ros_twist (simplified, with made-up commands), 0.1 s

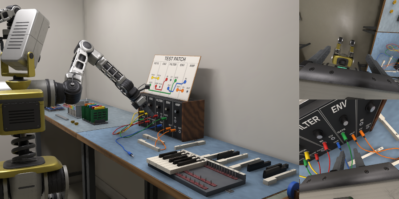R 157 -665 135, -6 -64 -76, -100 9 0, 27. L 341 -4 464, 0 0 -100, 0 -100 0, 110. Base. Camera -1471 34 495, 91 -39 -16, -39 -92 0

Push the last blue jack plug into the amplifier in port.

right_twist: {linear: {x: -0.190, y: 0.170, z: -0.012}, angular: {x: -0.05, y: 0.00, z: -1.23}}
right_gripper: {position: 0.027}
left_twist: {linear: {x: 0.000, y: 0.000, z: 0.000}, angular: {x: 0.00, y: 0.00, z: 0.00}}
left_gripper: {position: 0.110}
cmd_vel: {linear: {x: 0.000, y: 0.000}, angular: {z: 0.00}}
